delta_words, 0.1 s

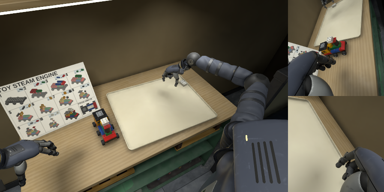R 172 701 828, 0 100 -1, -83 0 56, 46, tips 15 5 125, 15 88 126, 7 43 74, -10 40 66, -22 39 59. L -324 563 238, 0 100 0, -53 0 -85, 96, tips 15 12 123, 21 -106 124, 4 -106 125, -13 -107 122, -28 -104 102. Base. Camera 818, 1 71 71, 100 -2 0

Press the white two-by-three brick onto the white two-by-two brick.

R right 43 down 12 away 40 cw 8 tipright 1 close 1t500501500i500500500m500500500r500500500l500500500 L right 0 B500500500
